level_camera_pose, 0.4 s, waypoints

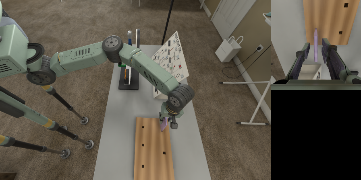R 169 615 216, 1 100 1, -100 0 5, 34. Base. Camera 1475, 1 84 54, 100 -2 0
R542654304501600501400500505034 B500500500

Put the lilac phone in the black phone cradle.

R542654304501600501400501505000
